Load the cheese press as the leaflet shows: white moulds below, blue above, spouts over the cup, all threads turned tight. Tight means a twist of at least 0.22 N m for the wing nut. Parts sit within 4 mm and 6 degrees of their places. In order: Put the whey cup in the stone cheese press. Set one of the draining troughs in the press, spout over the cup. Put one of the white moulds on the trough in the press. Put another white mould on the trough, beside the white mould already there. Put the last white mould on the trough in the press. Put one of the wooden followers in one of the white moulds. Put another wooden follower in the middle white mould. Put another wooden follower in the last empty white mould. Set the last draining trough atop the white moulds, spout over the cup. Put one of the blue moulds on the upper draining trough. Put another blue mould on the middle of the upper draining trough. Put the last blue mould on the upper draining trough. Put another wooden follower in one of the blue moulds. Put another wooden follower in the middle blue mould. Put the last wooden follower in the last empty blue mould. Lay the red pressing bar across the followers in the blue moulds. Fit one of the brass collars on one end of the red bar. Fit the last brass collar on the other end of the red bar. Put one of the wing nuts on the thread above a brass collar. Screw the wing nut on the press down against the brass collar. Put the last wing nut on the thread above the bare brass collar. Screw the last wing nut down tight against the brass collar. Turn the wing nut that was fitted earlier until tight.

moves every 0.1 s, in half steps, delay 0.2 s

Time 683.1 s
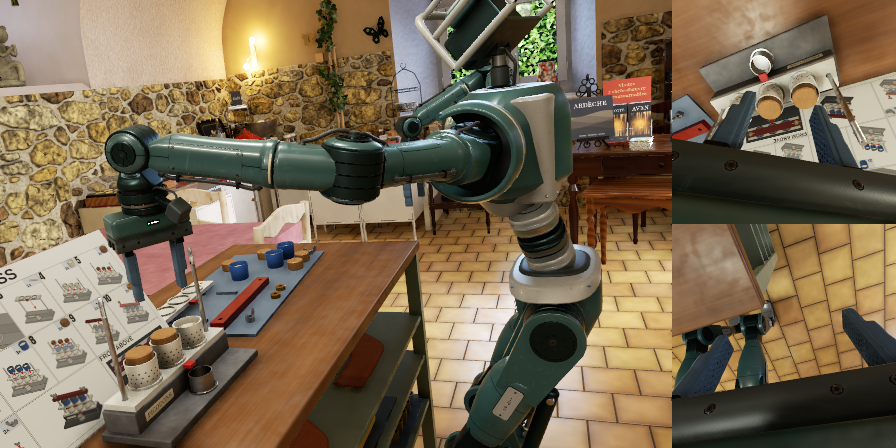C514 R546597651501600500543500590110e613513668 L423571444493599508423500437055e499533437

L511482479501468503500
L509484484502474501500
L507490488502480501500
L504492491502488501500
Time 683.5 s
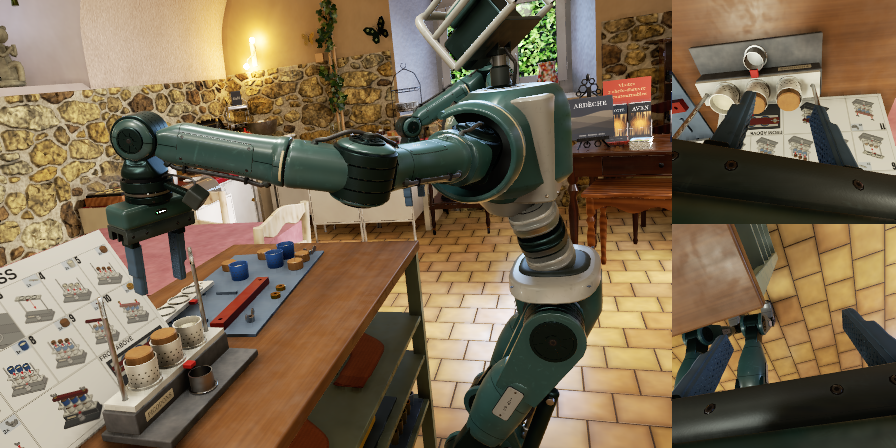C514 R546597651501600500543500590110e613513668 L426567440489599508440500420055e503533434

L502496496500494500500
L500498500
hold
hold
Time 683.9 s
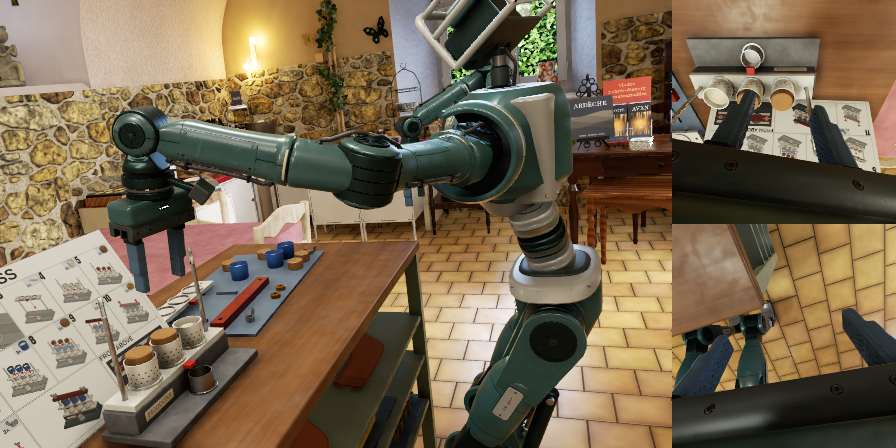C514 R546597651501600500543500590110e613513668 L426565438488599508447500415055e504534433

B500500498
B500500491
B500500481
B500500470
B500500460
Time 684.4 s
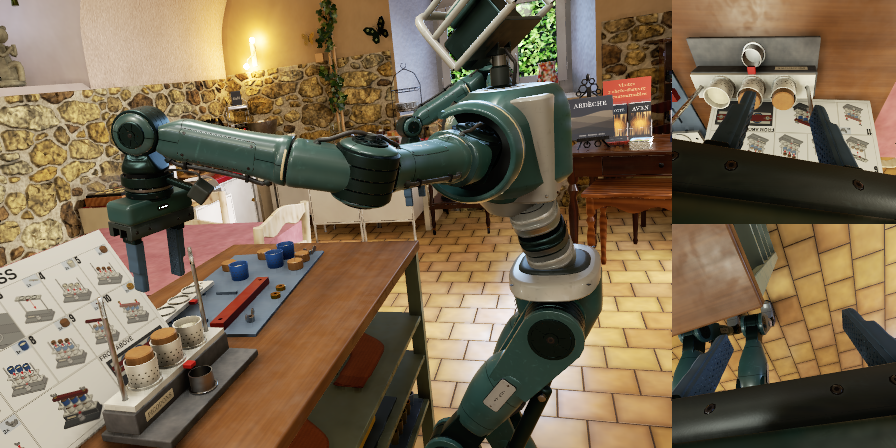C514 R547597651501600500543500590110e614513668 L425565440488599508446500416055e503534434

B500500451
B500500443
B500499435
B501499428
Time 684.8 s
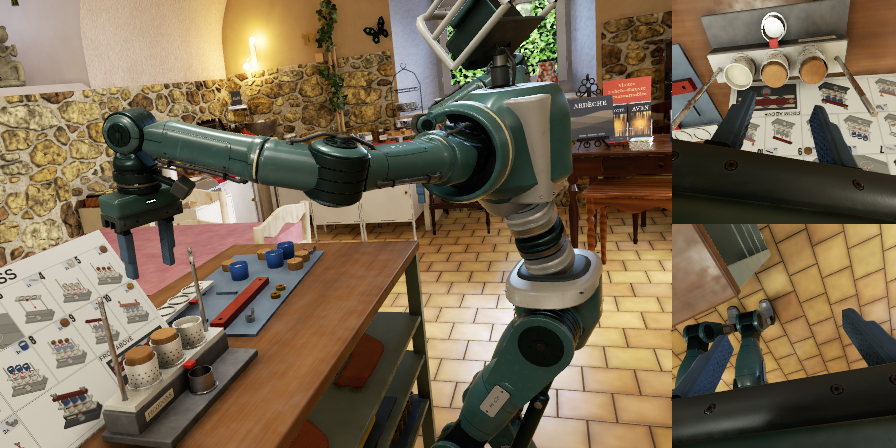C514 R559597655501600499553500585110e628513665 L415565458489599509437500422055e492534444

B501500424
B500500421
B500500418
B500500415
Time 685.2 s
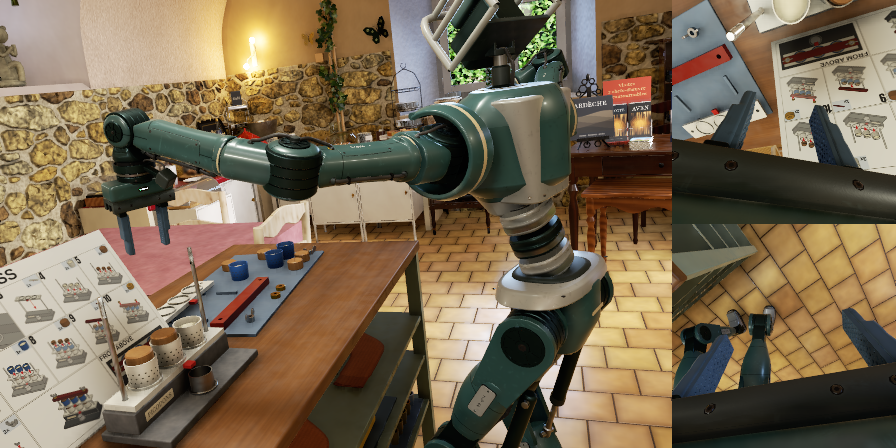C514 R583597659500600499569500572110e652513654 L402565495491599511423500436055e475534466

B500500417
B500499419
B501499421
B501500424
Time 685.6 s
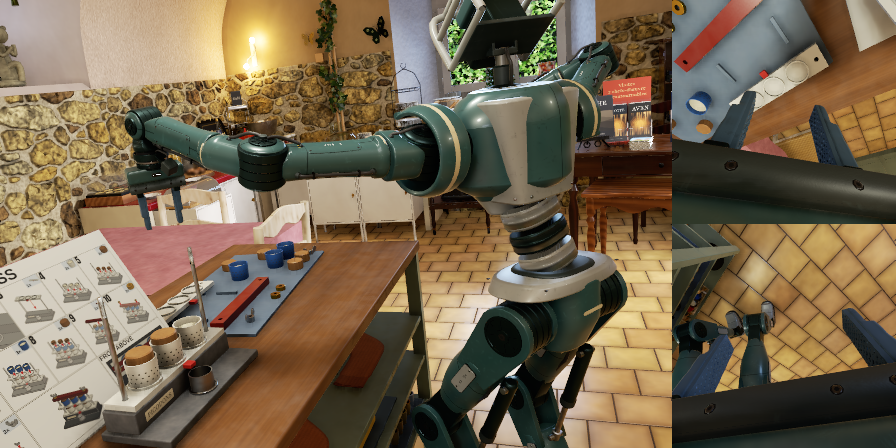C514 R608597658500600499583500556110e678513636 L397565535494599512411500454055e460534495

B500500430
B500500436
B500500444
B500500452
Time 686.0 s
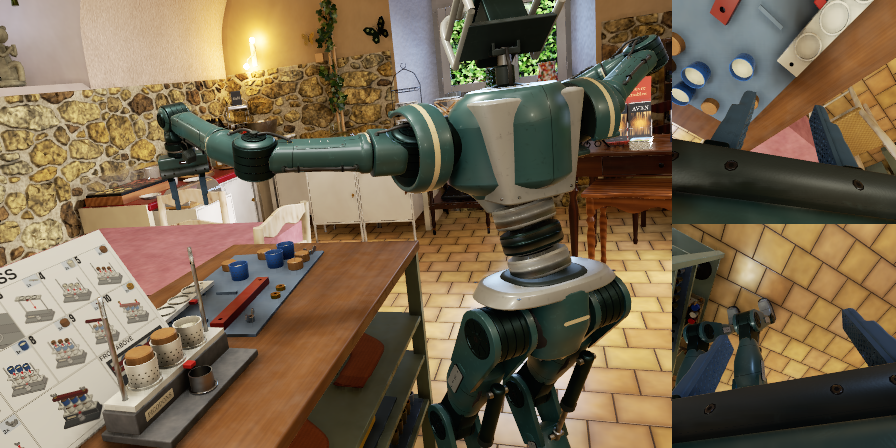C514 R637597649500600499594500534110e696513614 L402565583497599513403500478055e453534525

B500500461
B500500470
B500500481
B500500491
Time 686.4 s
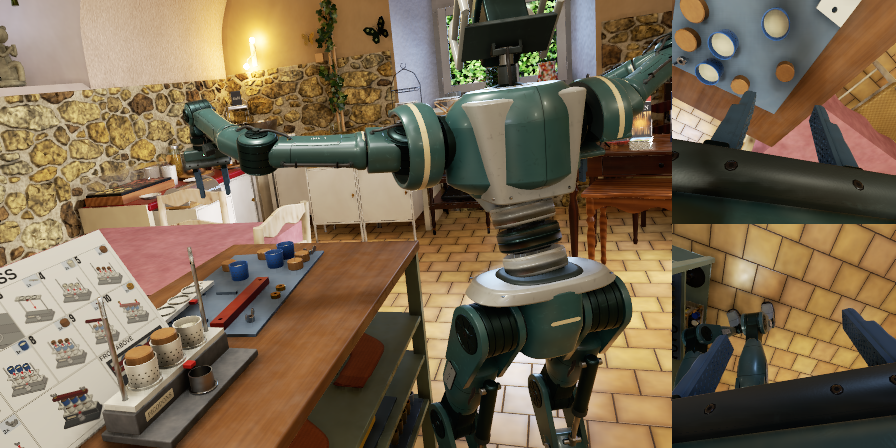C514 R652597641500600499598500520110e706513598 L410565610499599514400500492055e452534544

hold
hold
L497518503
L492540508
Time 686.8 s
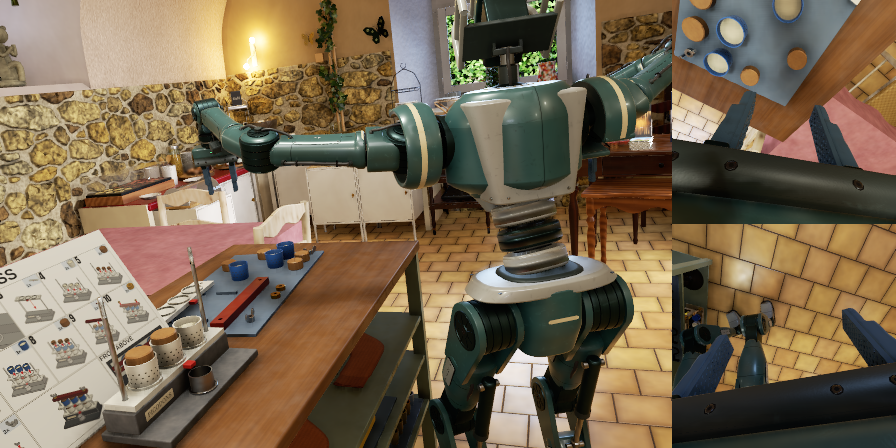C514 R656597639500600499599500516110e708513593 L413565616500599514400500495055e453534549

L489562511
L487576514
L485586515500502500500
L484590517
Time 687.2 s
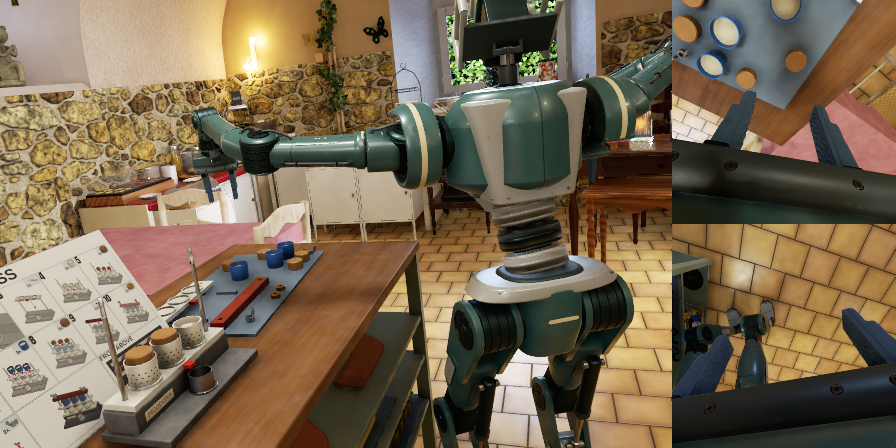C514 R656597639500600499599500516110e708513593 L412571617500599514400500495055e453535549

L484594517
L484592517
L485582515
L487568514
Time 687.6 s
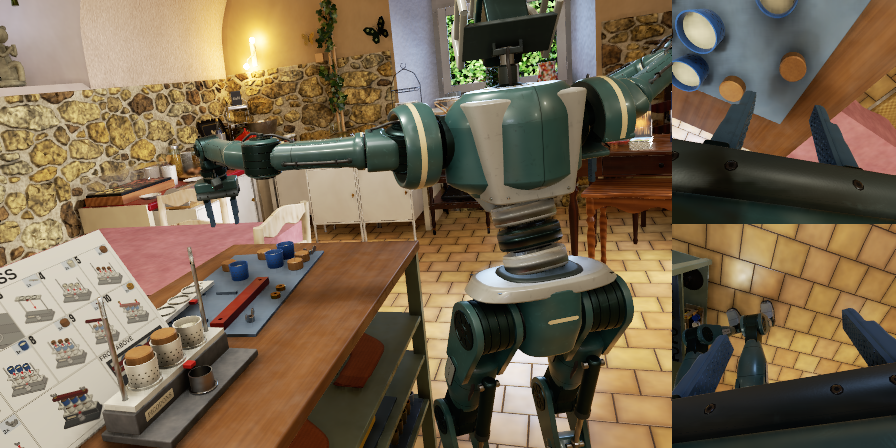C514 R655597639500600499599500516110e708513593 L408591621500599513400500496055e453538553

L492548509
L496532505
L497516501
hold
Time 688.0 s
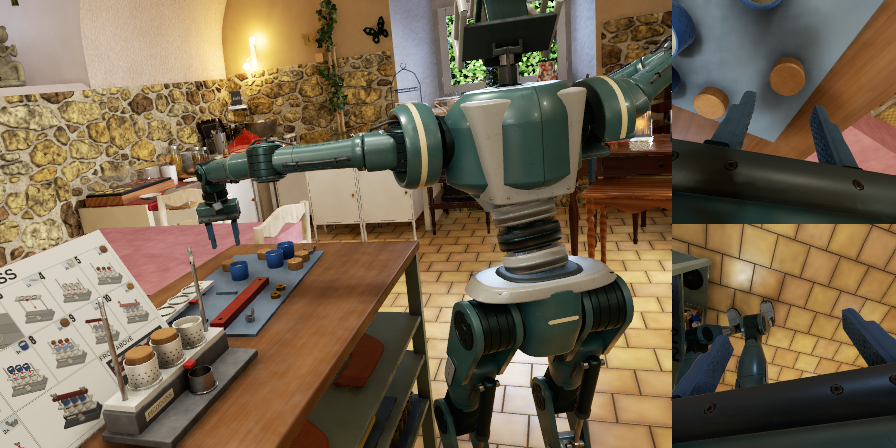C514 R655597639500600499599500516110e708513593 L405606623500599513400500496055e454542559

hold
hold
L500512496500502500500
L501526492
L501536492
